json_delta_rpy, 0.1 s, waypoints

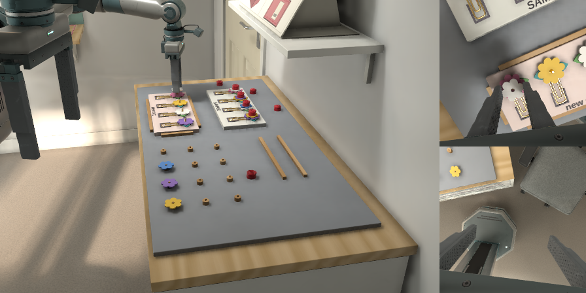R 396 -194 311, 0 0 -100, 0 -100 0, 128. L 372 683 63, 0 0 -100, 8 -100 0, 37. Base. Camera 753 -792 616, -14 88 -46, 99 15 -1

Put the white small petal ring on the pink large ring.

{"right": {"position": {"x": -0.1, "y": -0.5, "z": -0.1}, "rotation": {"roll": 0.1, "pitch": -0.1, "yaw": 0.0}}, "left": {"position": {"x": -2.0, "y": 0.3, "z": -3.8}, "rotation": {"roll": -0.2, "pitch": 0.2, "yaw": 0.3}, "grip": 0.26}, "base": {"forward": -0.5, "left": 0.4, "turn_left": 0.0}}
